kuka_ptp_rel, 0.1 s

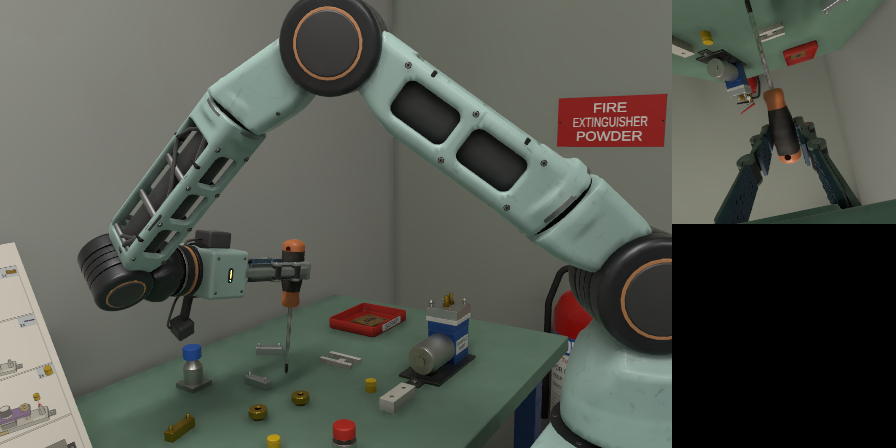R joints -31 46 -8 91 -58 97 -39, 510 -44 195, -5 -98 -18, 100 -5 1, 32. Torso joints 376. Base. Camera -69 605 402, 59 -79 -16, -80 -60 -2

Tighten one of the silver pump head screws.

PTP_REL {A1 -1.01, A2 3.51, A3 -1.00, A4 -0.60, A5 -1.36, A6 1.67, A7 1.57}
GRIP(24.5)
